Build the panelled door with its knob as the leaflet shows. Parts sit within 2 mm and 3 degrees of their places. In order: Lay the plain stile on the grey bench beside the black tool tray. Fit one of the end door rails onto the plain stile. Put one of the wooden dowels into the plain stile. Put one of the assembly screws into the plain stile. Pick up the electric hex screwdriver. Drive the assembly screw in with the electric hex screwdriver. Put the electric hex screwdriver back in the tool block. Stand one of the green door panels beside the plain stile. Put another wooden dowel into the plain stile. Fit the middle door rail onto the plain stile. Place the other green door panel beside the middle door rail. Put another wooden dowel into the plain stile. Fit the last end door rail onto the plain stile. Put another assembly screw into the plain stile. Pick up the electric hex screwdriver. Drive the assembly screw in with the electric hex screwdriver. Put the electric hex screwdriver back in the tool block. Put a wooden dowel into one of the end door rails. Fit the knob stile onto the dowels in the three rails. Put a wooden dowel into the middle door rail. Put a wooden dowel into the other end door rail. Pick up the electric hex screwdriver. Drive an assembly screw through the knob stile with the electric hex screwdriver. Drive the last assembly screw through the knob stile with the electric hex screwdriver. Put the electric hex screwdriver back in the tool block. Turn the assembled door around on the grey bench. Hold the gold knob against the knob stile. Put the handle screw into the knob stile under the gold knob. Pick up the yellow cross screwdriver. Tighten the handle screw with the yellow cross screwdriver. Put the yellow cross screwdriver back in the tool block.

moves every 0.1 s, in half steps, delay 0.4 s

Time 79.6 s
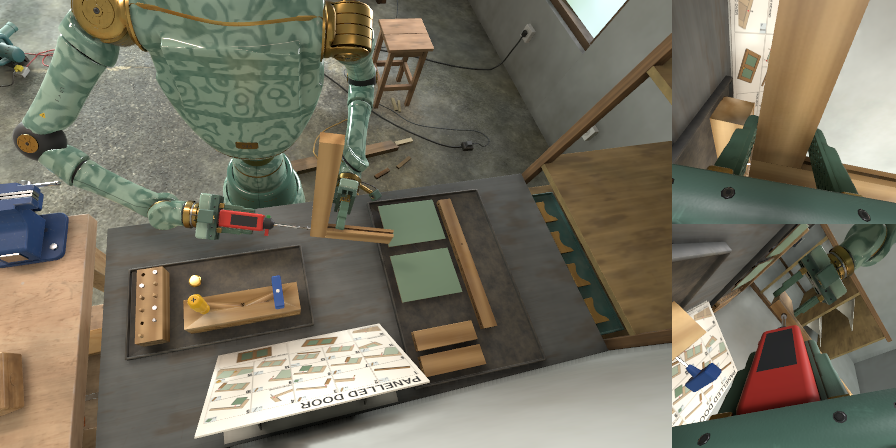C564 R475704346600500492507458591041e360671375 L529704342482503402499400497050e546690467

R518496502
R519496500
hold
R519494500
hold
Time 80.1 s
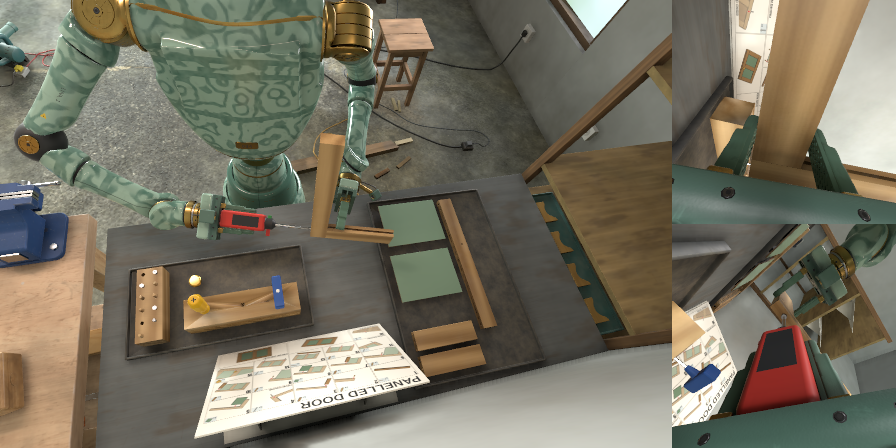C564 R476704346600500492507459591041e361672375 L529704342482503402499400497050e546690467

R518496502
R518496502
R518496502
R519494500
R519494500
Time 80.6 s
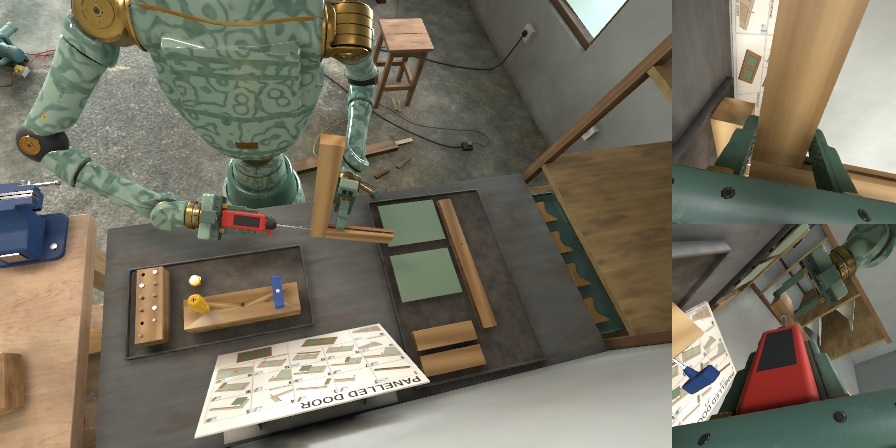C564 R476704346600500492507459591041e361672374 L529704342482504402499400496050e546690467

hold
R518496502
R518496502
R518494502
R519494500
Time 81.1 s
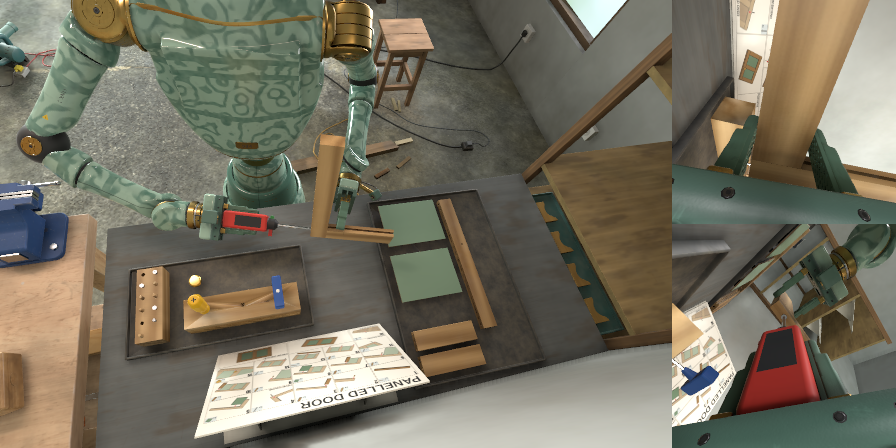C564 R477704346600501492507459591041e362672374 L529705342482504402499400496050e546690467

hold
R521494501
hold
hold
hold
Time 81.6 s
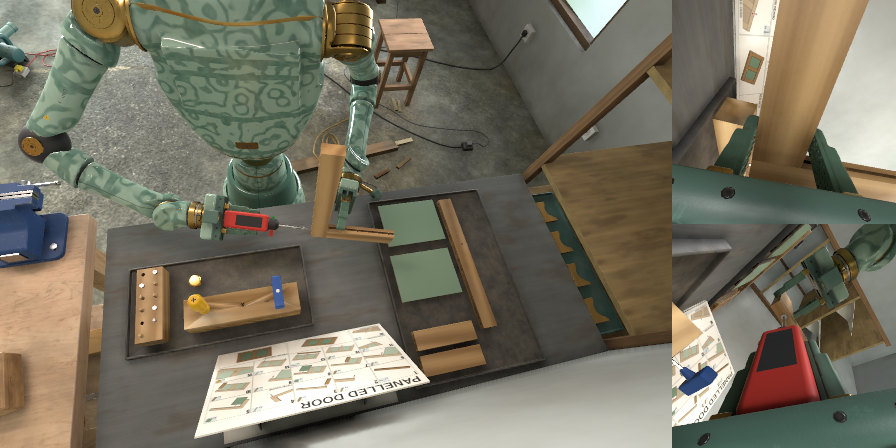C564 R478704346600501492507461592041e362672374 L529705342483505402499400495050e548689467

hold
hold
hold
R521494501
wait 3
R516494504503502497500
R509494503496502499500
R505494504494500500500
R499494502494500500500
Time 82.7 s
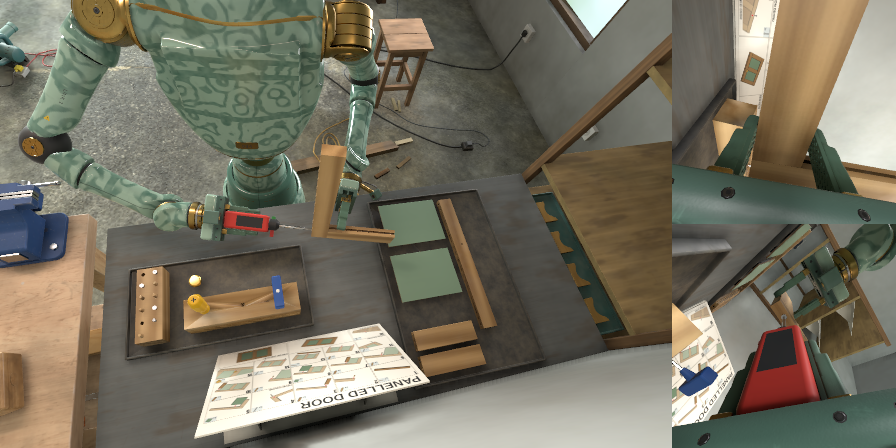C564 R478704346600501493507461592041e363672374 L529705342483505402499400495050e548689467

R497496501
R493498502
R487498502
R482498502
R487498502
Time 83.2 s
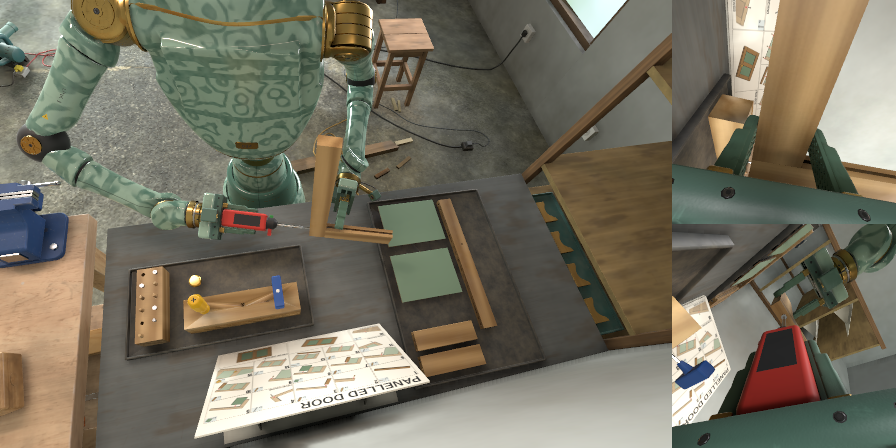C564 R476703346600500492507465594041e361673375 L528704342481502402499400499050e545690467

hold
hold
hold
R477500498496498501500 L501496503496500482500
R455502490486496503500 L501494504495500462500
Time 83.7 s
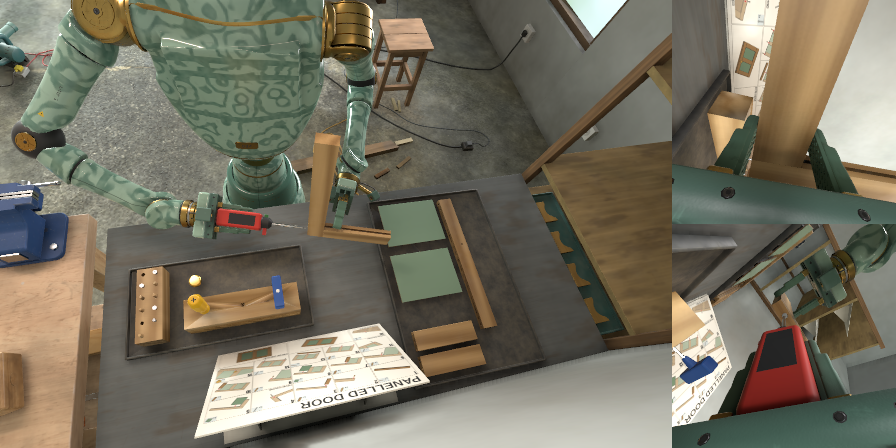C564 R473703347600500492508465594041e359671376 L527704342479501402499400499050e545690467

R448508467466492511500 L500490506497500450500
R456512446448486520500 L499490508495500447500
R462514433439482527500 L497490508494500447500
R466510435438480531500 L495492507493498449500
R471506439440480532500 L490496509495498449500
R475500444441478534500 L488500509495500447500
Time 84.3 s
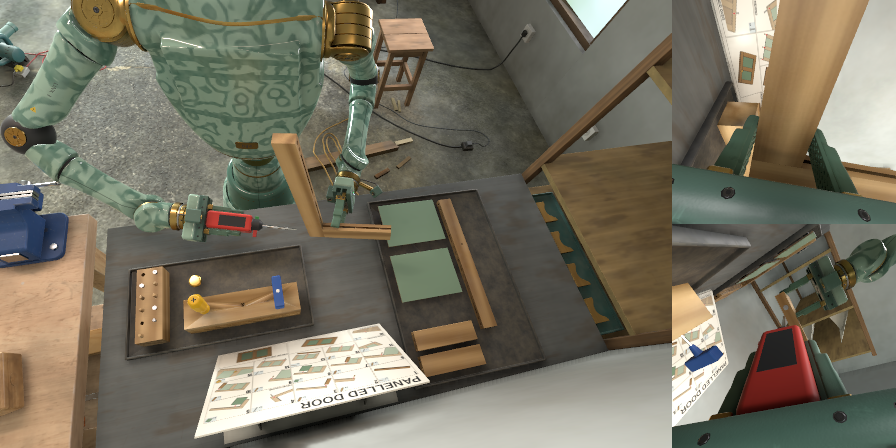C564 R466704344600503495506477597041e356667375 L527703343480505402475403500050e549689467

R484494450443476535500 L488504509497500448500
R491490454446474538500 L487508506497500450500
R497484461450472539500 L485514507497500450500
R501476467453468543500 L485520507495500449500
R508470471457464544500 L487526508497500450500
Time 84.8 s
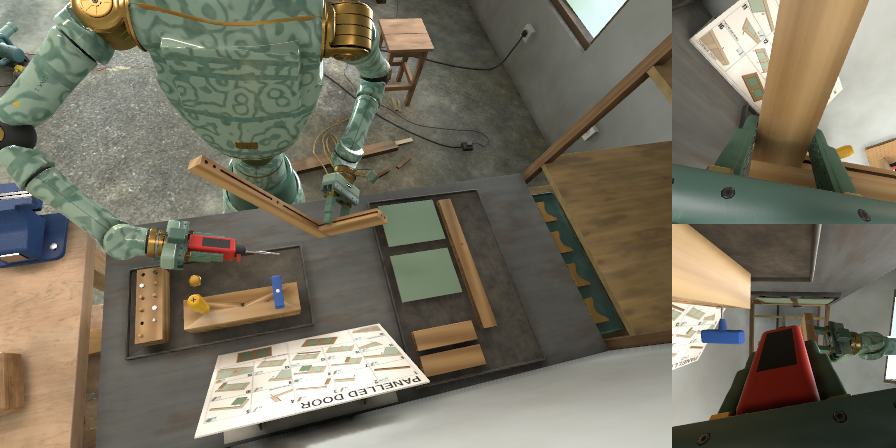C564 R458707327595530505486530594041e358653364 L525703345486511402429429503050e556686467

R513464477463460544500 L488536509496498452500
R519460483468454542500 L491548507498498459500
R524456487472448541500 L494556506499498468500
R526456492478444539500 L497546503498500482500
R529454496482442534500 L501534503
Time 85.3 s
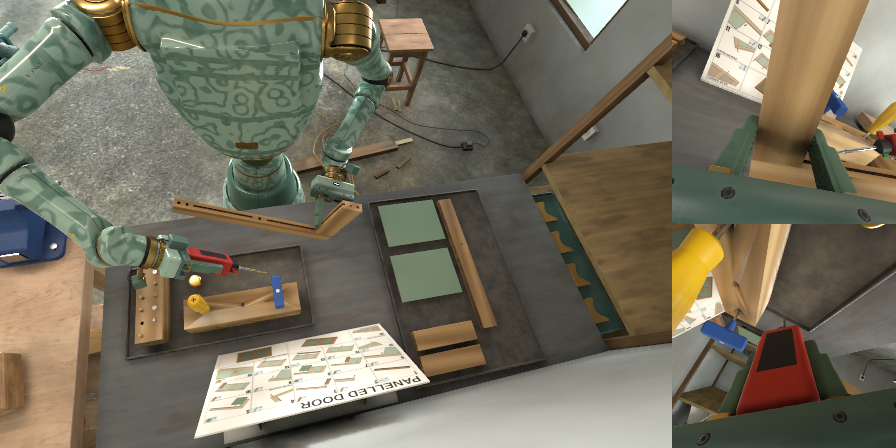C564 R457703317575565508446555564041e367631352 L522708346493514401404474503050e556687466

R531456496485438529500 L501516503
R530458498489434524500
R529462497491432518500 L499502502502500501500
R525466494493432514500
R520472490492432512500
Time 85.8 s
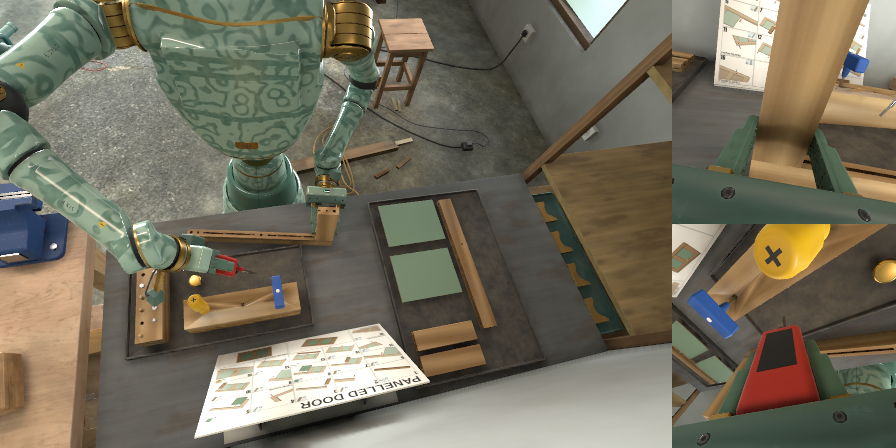C564 R463692313541590516409539516041e390611345 L521721347498514401400500502050e548690465

R517476487493430508500
R514480484492430506500
R513484481491430501500
R508488477488430498500
R505494474487430495500e519510500
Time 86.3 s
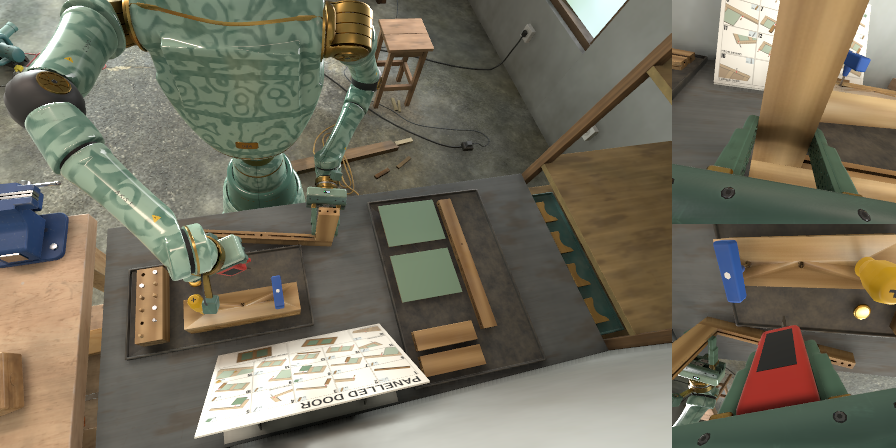C564 R469683311512596524413521456041e413607345 L521721347498513401400500502050e549690465

R502496471485430495500e505514498 Le497502503
R502498471486430493500
R499500468484434490500
R497504471484442490500
R499502478487458493500
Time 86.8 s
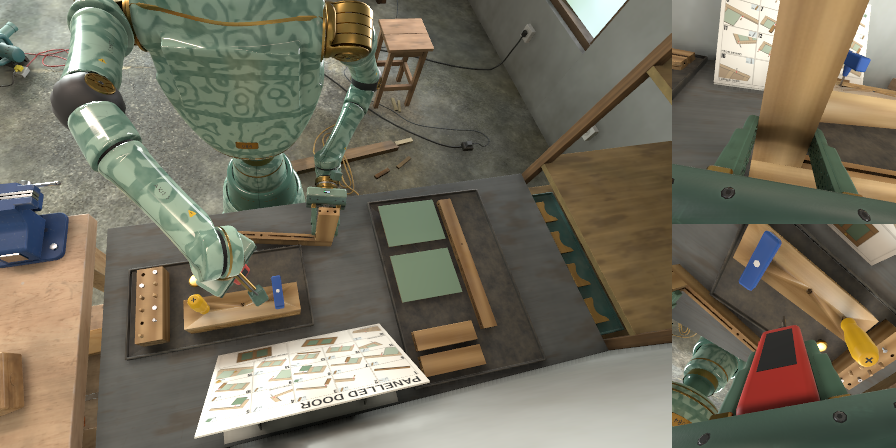C564 R472680305497599516457513411041e425609347 L521721347498513401400500502050e549690465

R500498487493476495500
R499498496498488499500
R498496499500496500500
R500496500
hold
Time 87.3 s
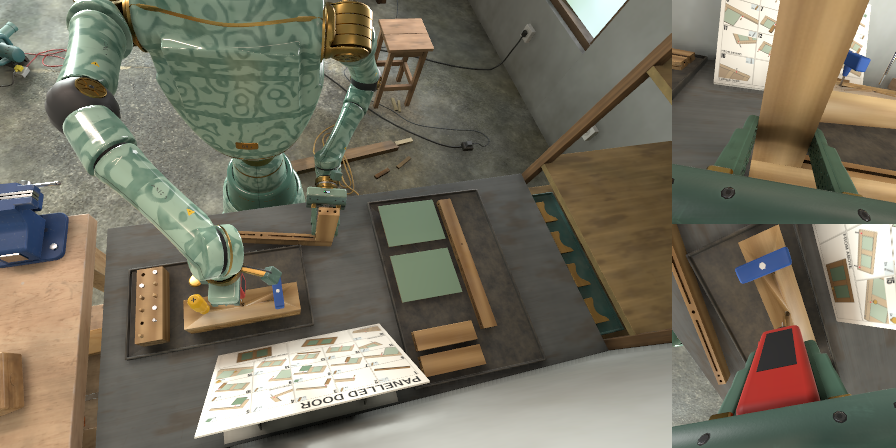C564 R472681298498600501510502401041e422610346 L521721347498513401400500502050e549690465

hold
L500498500500500500500
hold
hold
hold
R499510504 L499500502500500500514
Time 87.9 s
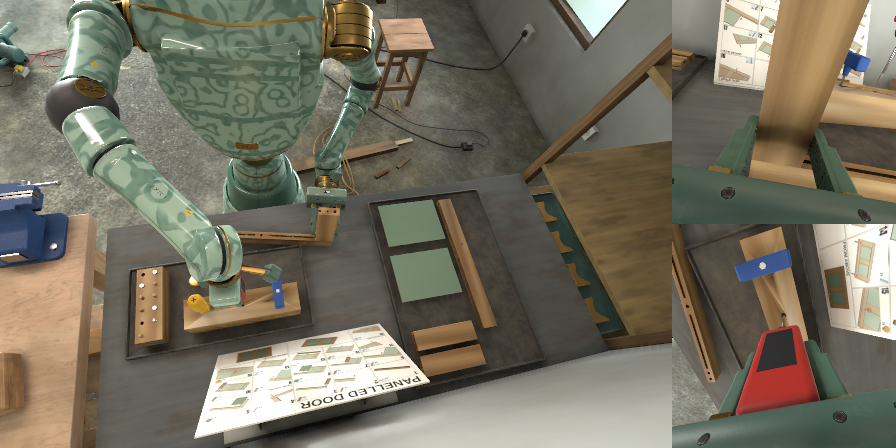C564 R472681297499600501515501401041e422610346 L521721347498513401400500502050e548690465

R497524503 L501502503
R497528503 L501504503502500501500
R497526501 L499502502
R499532502
R500540500
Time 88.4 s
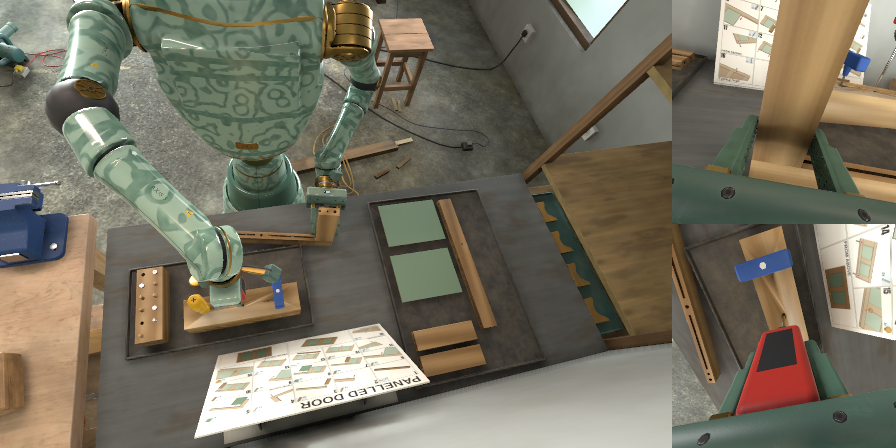C564 R472682297499600501515501401041e422611346 L521721347498513401400500502064e548690465

R499548502
R499550502
R499542502
R499528502
R499512502
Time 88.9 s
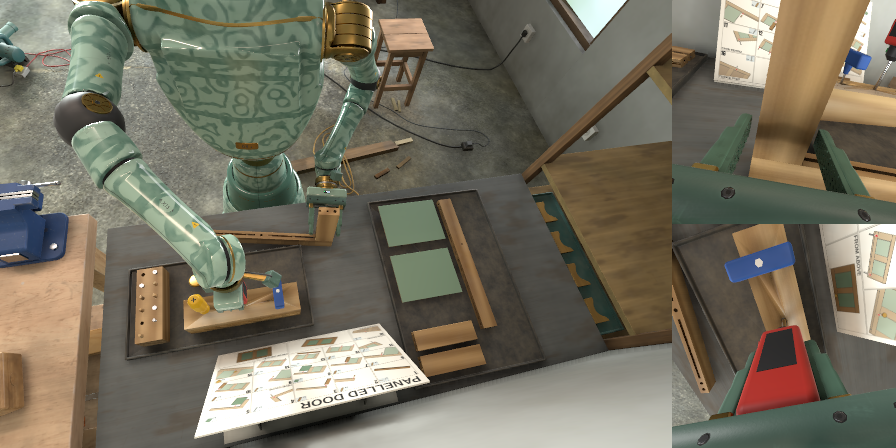C564 R471692297499600501515501401041e422616345 L521722348498514401400500502064e548690466

hold
R499498502
hold
hold
hold
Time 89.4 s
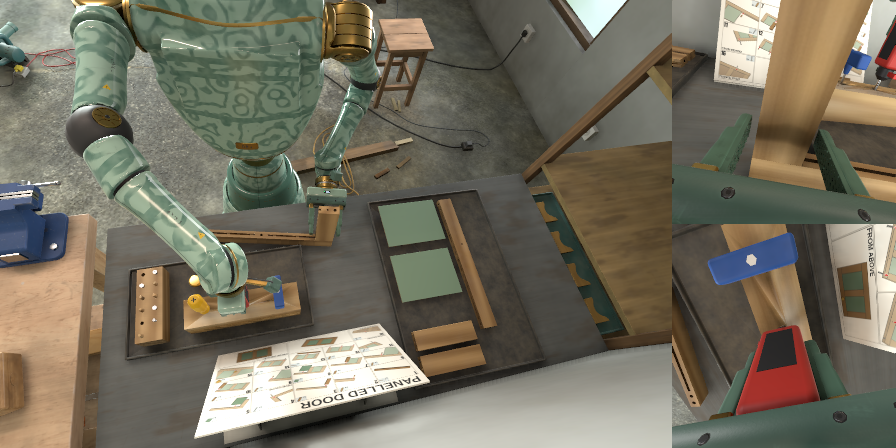C564 R471701297499600501515501401041e422622344 L521722348498514401400500502064e548690466

hold
hold
hold
hold
hold
R500498500500500500524 L501496522
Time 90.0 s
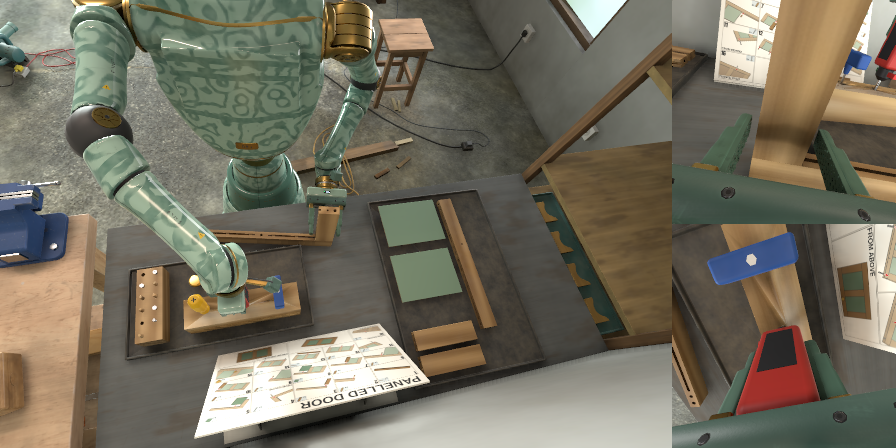C564 R471701297499600500515501401041e422622344 L521722348498514401400500502064e548690466

L502492543499500497500
L503488556496504492500
L508484556493508483500
L516476538487514466500
L522472514480520450500
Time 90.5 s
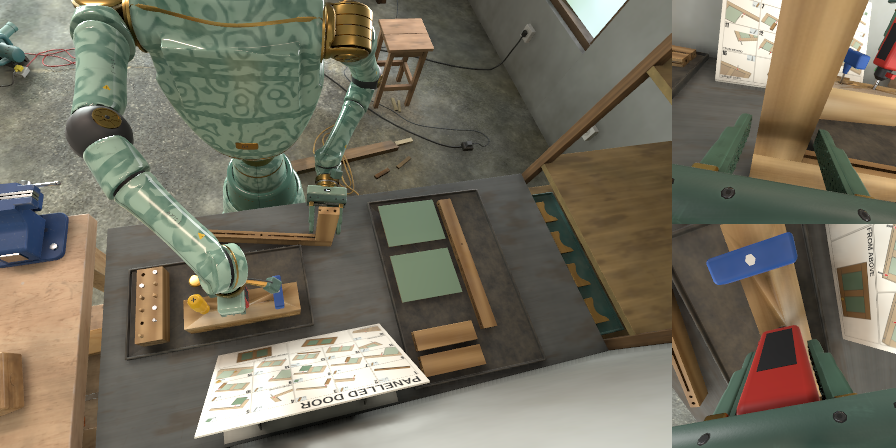C564 R471701297499600500515501401062e422622344 L521721350498514401400500502064e549689467

L526472503476522443500
L527474501475522440500
L527474501475522440500
L527474501474522442540
L529476502472522443540
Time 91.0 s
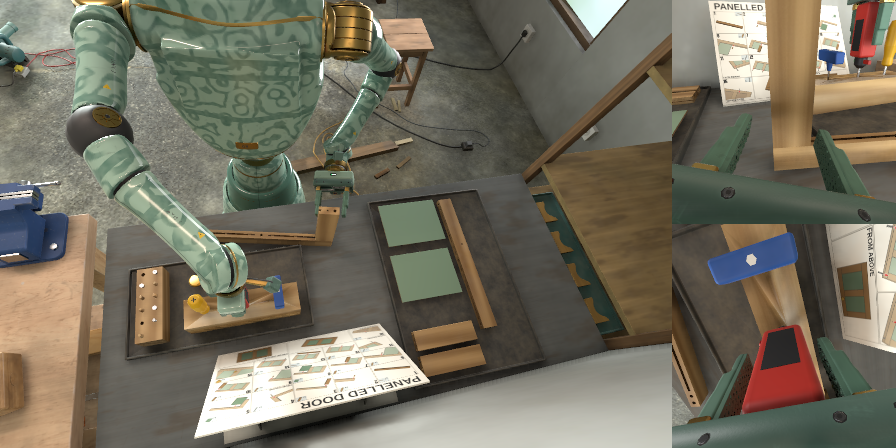C564 R471701297499600500515501401065e423622344 L525716360489505401405529512064e562680471

L528476504470520442532
L530478504468518442500
L530478504467518444500
L532480505466520445500
L532482505466518445500
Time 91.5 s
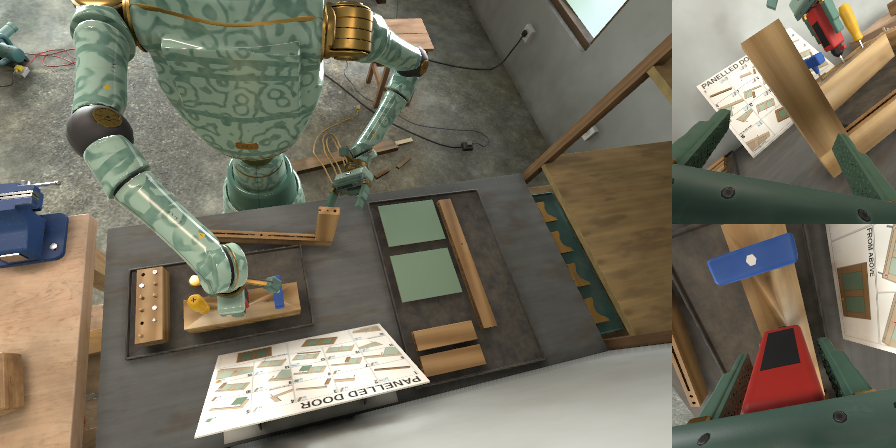C564 R471701297499600501515501401065e423622344 L532710361468493405438577515106e578671464

L532484505464518447500
L531484507462518446500
L533486508459518447500
L535486508459518449500
L536488507458518451500
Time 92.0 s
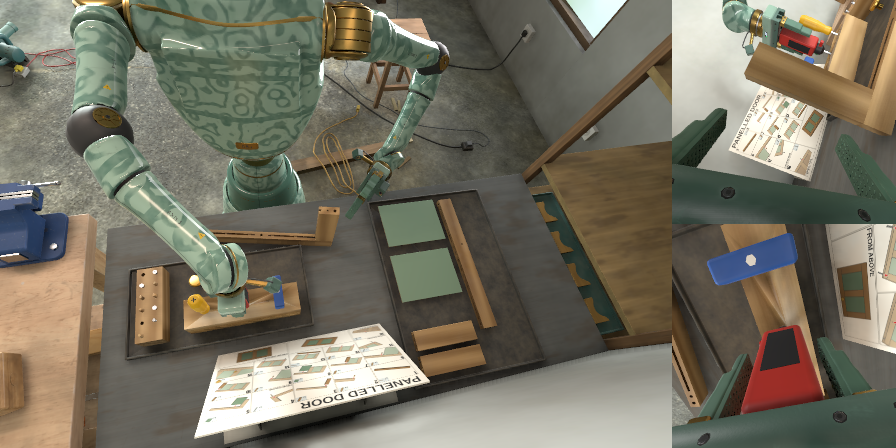C564 R471701297499600501515501401065e423622344 L541705362447488416486599494110e588662457

L536490507458518451500
L538492507456518452500
L537494509455518454500
L537496509452518455500
L538498507452518455500
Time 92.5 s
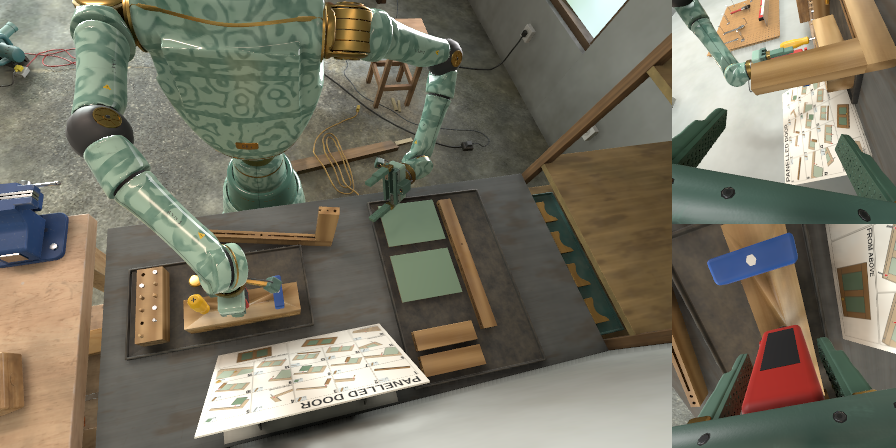C564 R471701297499600501515501401065e423622344 L550702364428489431528586457110e594655451

L540500508452520457500
L540500508452520457500
L540502508451520459500
L540504506451520459500
L542508507449522458500
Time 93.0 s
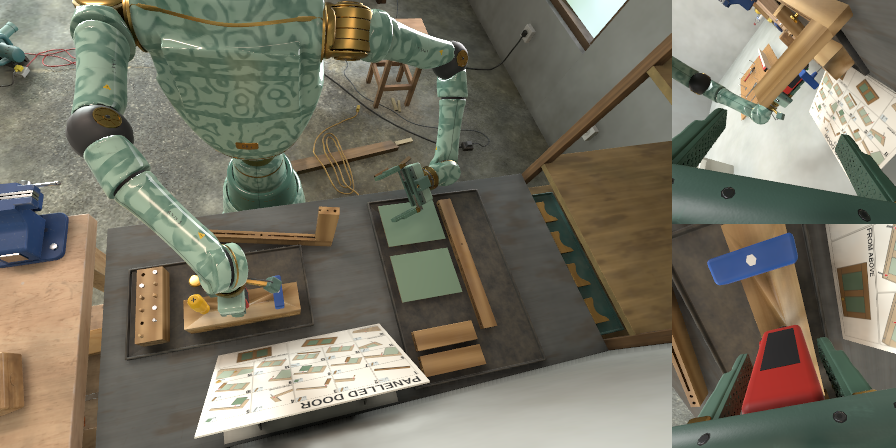C564 R471701297499600501515501401065e423622344 L561701366415497448546543422110e596653447

L542510507448524460500
L543510505450524461500
L543512505450524461500
L543514505450526461500
L543516505450528463500
